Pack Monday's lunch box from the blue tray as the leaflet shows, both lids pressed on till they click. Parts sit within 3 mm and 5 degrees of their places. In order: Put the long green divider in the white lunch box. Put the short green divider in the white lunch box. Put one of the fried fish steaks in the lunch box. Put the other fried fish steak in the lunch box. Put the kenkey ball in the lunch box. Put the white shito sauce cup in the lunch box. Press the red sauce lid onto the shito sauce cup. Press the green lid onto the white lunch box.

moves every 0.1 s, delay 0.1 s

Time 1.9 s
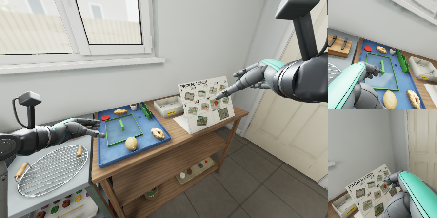C529 R548523328460559570569469565096t515488623i521606624m504606625r487607622l472604602e616496225 L439567331572553545560486421096t515512623i521394624m504394625r487393622l472396602e423608240 E504522

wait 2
Li501500500r500511501l500502501
Li502500500m501500500r500542494l502524507
Lm502500500r502564467l506554496
Lr503552448l507562468
Li501500500l504538454
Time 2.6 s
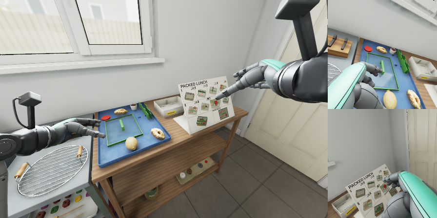C529 R548523328460559570569469565096t515488623i521606624m504606625r487607622l472604602e616496225 L439567331572553545560486421096t515512623i523395624m505394625r488436614l474422609e423608240 E504522

Ll502512463
Ll500500484
Lr500499495l501500494
R500497499 L500497500
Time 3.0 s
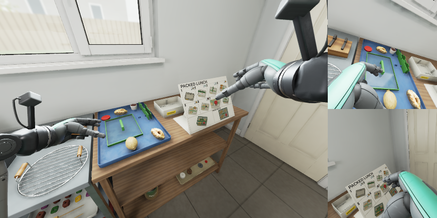C529 R548523328460559570569469565096t515488623i521606624m504606625r487607622l472604602e616496226 L439567331572553545560486421096t515512623i524395624m506394625r490461571l479461562e423608240 E504522

R500492499e501494500 L500492499e500493499
R500485499e501487499 L500485499e501485498
R500478498501500500500e500478498 L500478499501500500500e501478496
R500474498e499476497 L500474499e500475499
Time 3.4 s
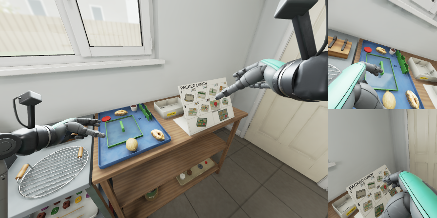C529 R548522329460559570569469565096t515488623i521606624m504606625r487607622l472604602e616497226 L439567332572553545560486421096t515512623i524395624m506394625r490460567l479461559e423607242 E504522

R500470499e498474497 L500471499e499474502
R500473500e498475498 L500474500e500475501
R500478500e498475498 L500477500e501476498
R500480501e498475499 L500478500e501476497
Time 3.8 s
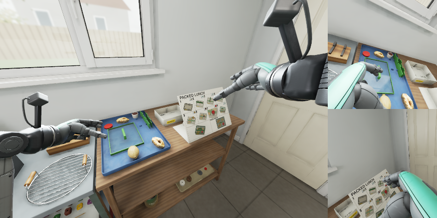C527 R548521332460559571569469565096t515488623i521606624m504606625r487607622l472604602e616497229 L439566336572553545560486421096t515512623i524395624m506394625r490460567l479461559e423608246 E504522

R500478500e498475499 L500478500e501476497
R500478500e499476499 L500479500e501476497
R500478500e499476499 L499479500e501476498
R500479501e499477500 L499479500e501477498
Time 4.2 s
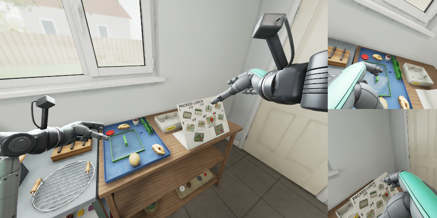C525 R548523336460559570569469565096t515488623i521606624m504606625r487607622l472604602e615498232 L440567340572553545560486421096t515512623i524395624m506394625r490460567l479461559e423608249 E504522

R500479501e499477500 L500479501e501477498
R500479500e499477500 L500479501e501477498
R500478500e500477500 L500478500e501477499
R500480500e500478501 L500479500e502478498
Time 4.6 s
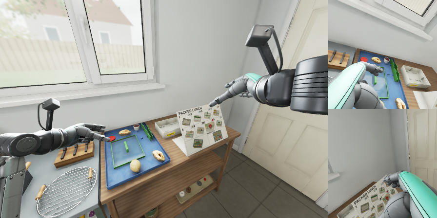C523 R548524339460559570569469565096t515488623i521606624m504606625r487607622l472604602e615498235 L439569342572553545560486421096t515512623i524395624m506394625r490460567l479461559e424609251 E504522

R500481501e500479501 L501481500e502478497
R500484501e501480502 L500484501e503479495
R500490501499500500500e501485503 L500490500499500500500e504484494
hold
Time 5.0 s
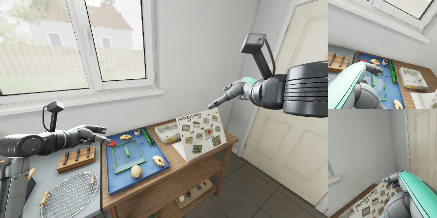C522 R548526341460559570569469565096t515488623i521606624m504606625r487607622l472604602e615499237 L440570344572553545560486421096t515512623i524395624m506394625r490460567l479461559e425609252 E504522

hold
hold
hold
hold
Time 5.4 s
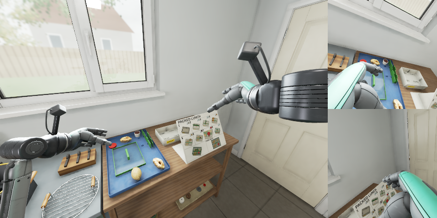C522 R549528342460559570569470565096t515488623i521606624m504606625r487607622l472604602e615499238 L440572345572553544560485421096t515512623i524395624m506394625r490460567l479461559e425610251 E504522

hold
L499499501501499501500
L495497504502498502500
L488495508504496505500e492497500
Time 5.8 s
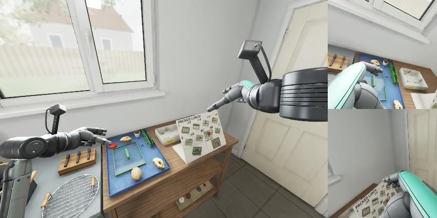C522 R549527342460559570569470565096t515488623i521606624m504606625r487607622l472604602e615499238 L439572345571554545560487421096t515512623i524395624m506394625r490460567l479461559e425610251 E504522

L480492513507494508500e486495500
L472489517509491512500e482493499
L464483520512489516500e479491500
L458475522516487520500e475489500
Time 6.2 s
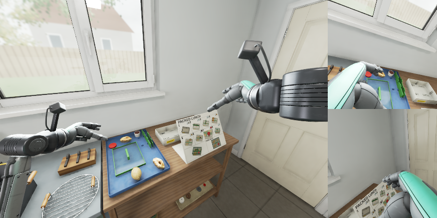C522 R549527342460559570569469565096t515488623i521606624m504606625r487607622l472604602e615499238 L430569351559557557568502427096t515512623i524395624m506394625r490460567l479461559e421608251 E504522

L454468522518487525500e471486499
L453459520521487530500e468483498
L455449518523487535500e466478498
L460442514524488541500e464475497
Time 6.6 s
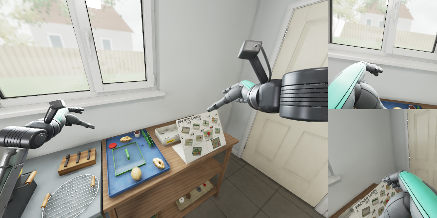C522 R549527342460559570569469565096t515488623i521606624m504606625r487607622l472604602e615499238 L410555360526556579570545445096t515512623i524395624m506394625r490460567l479461559e409602251 E504522

L470434510524491546500e464471498
L483430506524494551500e465467497
L498431504523496556500e466463497
L513438502520499561500e468460496
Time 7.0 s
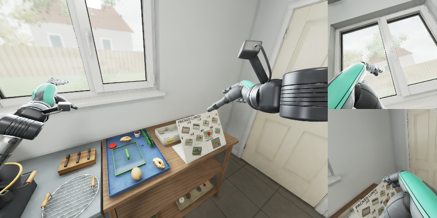C522 R549527342460559570569469565096t515488623i521606624m504606625r487607622l472604602e616499238 L398528365487531594528592473096t515512623i524395624m506394625r490460567l479461559e394591250 E504522

L527450501516501564500e470457496
L536466502512503566500e473454495
L540485504507505568500
L537504506501505568500
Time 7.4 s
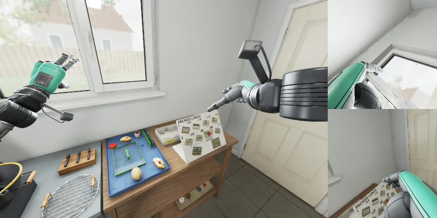C522 R549527342460559570569470565096t515488623i521606624m504606625r487607622l472604602e616499238 L406509366476498597454588490096t515512623i524395624m506394625r490460567l479461559e381572248 E504522

L528520507497504567500e485450495
L514532507492503566500e490451497
L498539507488501563500e493451496
L482539504485499559500
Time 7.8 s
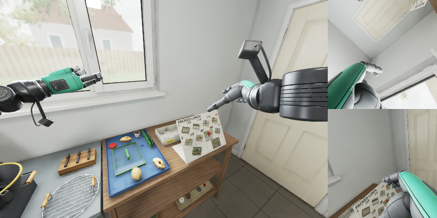C522 R549527342460559570569469565096t515488623i521606624m504606625r487607622l472604602e615499238 L418517369493487599400503493096t515512623i524395624m506394625r490460567l479461559e375553246 E504522

L469536500483497554500
L458528496483494549500
L453520493483492543500
L451511491484491538500
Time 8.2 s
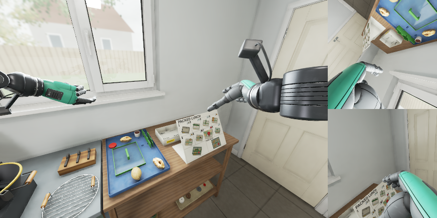C522 R548527341460559570569469565096t515488623i521606624m504606625r487607622l472604602e615499238 L405531369491504600425434496096t515512623i524395624m506394625r490460567l479461559e374536244 E504522

L454504489485491532500
L460499488487491527500
L468496489490492521500e506477498
L476495491493494515500e504486499
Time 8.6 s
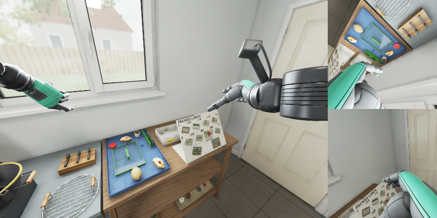C522 R549527342460559570569469565096t515488623i521606624m504606625r487607622l472604602e615499238 L386533365476516596460409505096t515512623i524395624m506394625r490460567l479461559e377522242 E504522

L485497494495496508500e502493500
R500500500 L493499497498498504500e502494500
L499500499499499501500e501497500
hold
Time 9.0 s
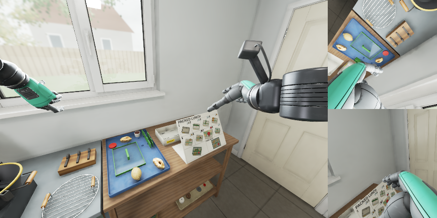C522 R549527342460559570569469565096t515488623i521606624m504606625r487607622l472604602e616499238 L381532363469518593470405509096t515512623i524395624m506394625r490460567l479461559e378518242 E504522

L501499500
hold
hold
B502499499
B506497497
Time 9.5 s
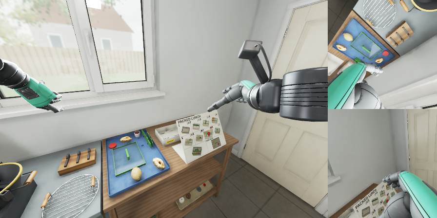C522 R549527342460559570569469565096t515488623i521606624m504606625r487607622l472604602e616499238 L381532362469519593469405509096t515512623i524395624m506394625r490460567l479461559e378518242 E504522

B510495495
B513494493
B517492491
B521490489
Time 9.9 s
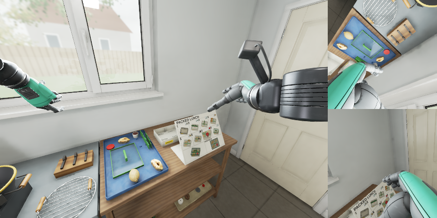C522 R549527342460559570569469565096t515488623i521606624m504606625r487607622l472604602e616499238 L381532363469519593469405509096t515512623i524395624m506394625r490460567l479461559e378518243 E504522

B524488487
B527487485
B531485484
B534483482
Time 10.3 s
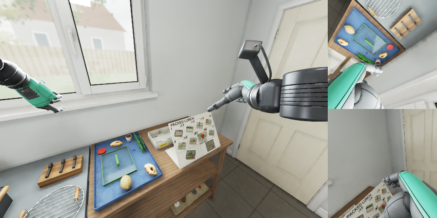C522 R549527342460559570569469565096t515488623i521606624m504606625r487607622l472604602e616499238 L381532363469519593469405509096t515512623i524395624m506394625r490460567l479461559e378518242 E504522

B536481481
B539481479
B541480478
B543479477
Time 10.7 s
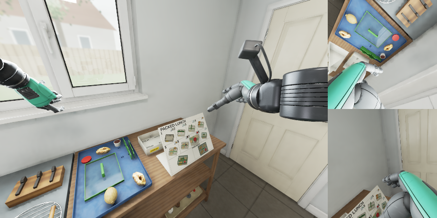C522 R549527342460559570569469565096t515488623i521606624m504606625r487607622l472604602e616499238 L381532363469519593469405509096t515512623i524395624m506394625r490460567l479461559e378518242 E504522

B545477476
B547476475
B547476475
B548476474
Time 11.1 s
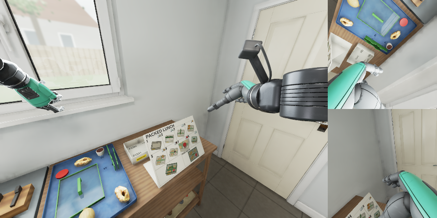C522 R549527342460559570569469565096t515488623i521606624m504606625r487607622l472604602e616499238 L381532363469519593469405509096t515512623i524395624m506394625r490460567l479461559e378518242 E504522

B549475474
B550475473
B550475474
B549475473
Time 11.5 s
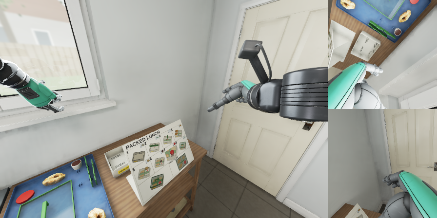C522 R549527342460559570569469565096t515488623i521606624m504606625r487607622l472604602e616499238 L381532363469519593469405509096t515512623i524395624m506394625r490460567l479461559e378518242 E504522

B549475474
B548476474
B547477475
B545477476
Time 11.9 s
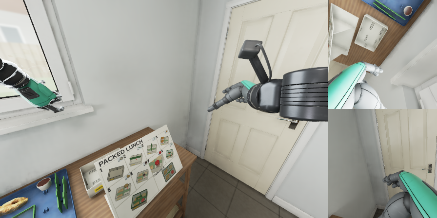C522 R549527342460559570569470565096t515488623i521606624m504606625r487607622l472604602e615499238 L381532363469519593469405509096t515512623i524395624m506394625r490460567l479461559e378518242 E504522

B544478477
B542479478
B539481479
B537482480
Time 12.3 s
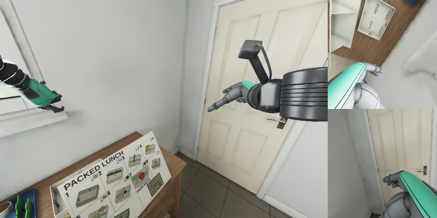C522 R549527342460559570569470565096t515488623i521606624m504606625r487607622l472604602e616499238 L381532362469519593469405509096t515512623i524395624m506394625r490460567l479461559e378518242 E504522

B534483482
B532484483
B529486485
B526487486
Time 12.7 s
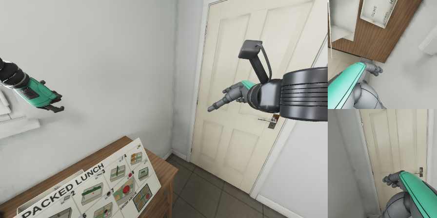C522 R549527342460559570569470565096t515488623i521606624m504606625r487607622l472604602e616499238 L381532362469519593469405509096t515512623i524395624m506394625r490460567l479461559e378518242 E504522

B521489489
B518491490
B515493492
B511495494
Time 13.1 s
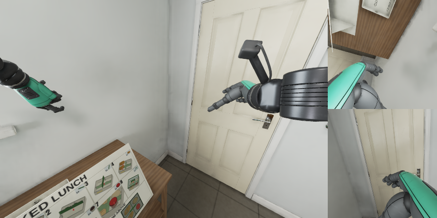C522 R549527341460559570569470565096t515488623i521606624m504606625r487607622l472604602e615499237 L381532362469519593470405509096t515512623i524395624m506394625r490460567l479461559e377518242 E504522

B507497497
hold
hold
hold
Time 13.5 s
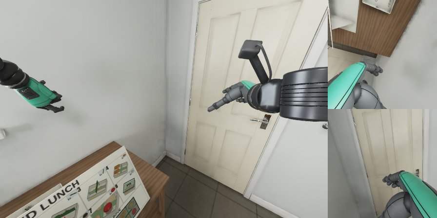C522 R549527342460559570569470565096t515488623i521606624m504606625r487607622l472604602e615499238 L381532362469519593469405509096t515512623i524395624m506394625r490460567l479461559e378518242 E504522

hold
hold
hold
E501500
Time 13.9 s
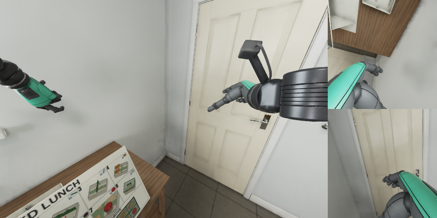C522 R549527342460559570569469565096t515488623i521606624m504606625r487607622l472604602e616499238 L381532363469519593469405509096t515512623i524395624m506394625r490460567l479461559e378518242 E504522

E513504
E538511
E571521
E605531
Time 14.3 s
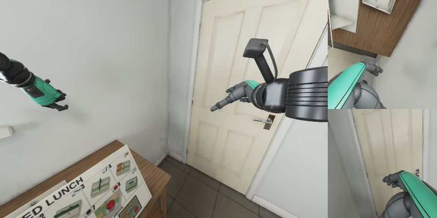C523 R553527340463559572572469562096t515488623i521606624m504606625r487607622l472604602e616499233 L387532367473519594470405510096t515512623i524395624m506394625r490460567l479461559e378518247 E506523

E633539
E652545
E661548
E658547
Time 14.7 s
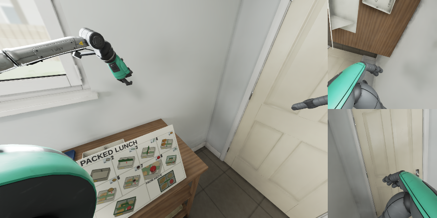C531 R599524304500559580593469522096t515488623i521606624m504606625r487607622l472604602e606496181 L464529405520519596478405523096t515512623i524395624m506394625r490460567l479461559e401515302 E534531

E644543
E620535
E587525
hold
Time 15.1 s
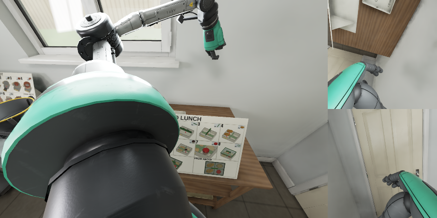C541 R625520235547559566588469465096t515488623i521606624m504606625r487607622l472604602e559492131 L573525396572519567495405532096t515512623i524395624m506394625r490460567l479461559e462511349 E569541

hold
hold
hold
hold
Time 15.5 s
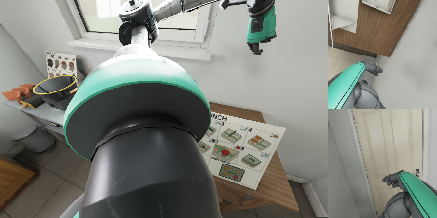C544 R624519215557559556581469450096t515488623i521606624m504606625r487607622l472604602e541492123 L601524382582519554501405532096t515512623i524395624m506394625r490460567l479461559e483510354 E579544

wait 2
L492505502500501503500t500496501i500507501m500504500
L484510505500503506500t500491501i500513501m500509500
L475516507500505508500t500489501i500514501m500512500
L472520508500506510500t500487500i500512500m500512500e487524504
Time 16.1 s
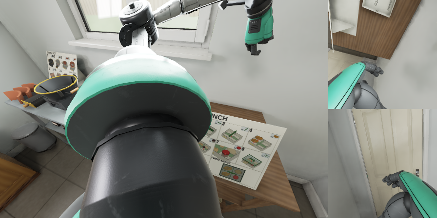C544 R624520214557559556581470450096t515488623i521606624m504606625r487607622l472604602e540492123 L598526383582522552505405532093t515508624i524402626m506398625r490460567l479461559e482513355 E579544

L468524508501507512500t500488500i500511500m500512500e480503497
L461527510501508515500t500487500i500511500m500512500e472484490
L457529511500509517500t500486500i500511500m500512500e473481488
L457530511500510518500t500488500i500512500m500512500e478485489
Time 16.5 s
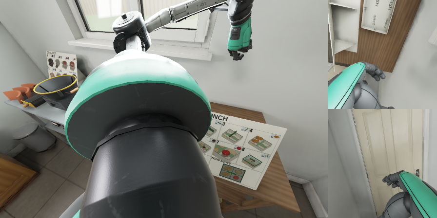C544 R624519214557559556581469450096t515488623i521606624m504606625r487607622l472604602e540492123 L586536385583534544523407529062t515493624i524417626m506413625r490460567l479461559e475516354 E579544

L459529511500510518500t500490500i500512500m500512500
L460529511500510518500t500491500i500513500m500512500
L461529511500509518500t500491500i500506500m500512500
L462529510501509517500t500490500i500506500m500507500
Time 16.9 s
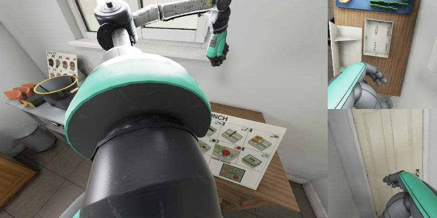C544 R624519214557559556581469450096t515488623i521606624m504606625r487607622l472604602e541492123 L569548389578553533548416524034t515479624i524432626m506429625r490460567l479461559e467511350 E579544

L462527509501509517500t500491500i500504500m500505500
L462527509501510518500t500496500m500504500
L463527510500510518500t500500499m500501500
L463528510500510517500t500494498i499504498m500505498r500500498l500499499
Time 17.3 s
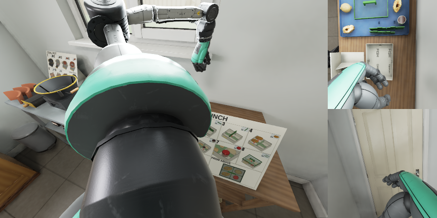C544 R624519214557559556581469450096t515488623i521606624m504606625r487607622l472604602e541492123 L553560393567570524569429515016t515469624i524438626m506437626r490460567l479461559e464507347 E579544

L463528510501509517500t500499500i500500499m500501500r500500499l500499500
L463528510501509518500t500499501i500499500
L464528509501509518500r500500501l500500501
L463528510501510517500
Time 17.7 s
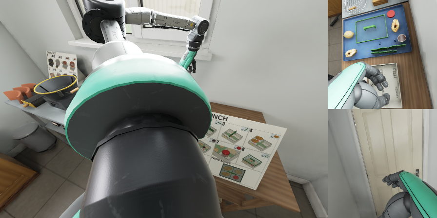C544 R624519214557559556581469450096t515488623i521606624m504606625r487607622l472604602e541492123 L537572396551584516585448504013t515467624i523440625m506439625r490460565l479460559e463505346 E579544

L463528510501510517500
L462529510501510517500
L462530509501509518500
L461531509501509518500
